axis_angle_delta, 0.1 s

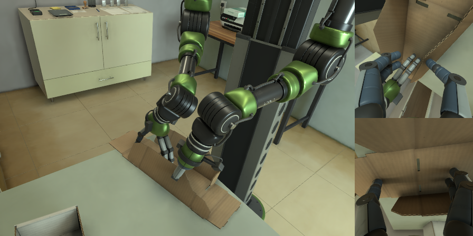R 401 -112 15, 17 0 -99, 4 100 1, 126, tips 0 -77 144, 12 78 144, -12 74 146. L 416 29 80, -34 -41 -85, 90 11 -42, 51, tips 0 34 145, 12 -34 147, -12 -34 147. Base. Camera 861 321 592, -67 -49 -56, -64 76 9

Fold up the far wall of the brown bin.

right position: -0.5 0.0 -1.3; rotation: -0.95 -0.14 -0.26 1.9; thumb: 0.0 0.1 0.1; index: 0.0 -0.2 0.2; middle: 0.0 0.1 0.0
left position: -1.2 0.2 -0.4; rotation: -0.22 0.27 -0.94 2.4; gripper: 4.9; thumb: 0.0 -0.2 0.0; index: 0.0 0.1 0.0; middle: 0.0 0.1 0.0
base: 0.0 0.0 0.0
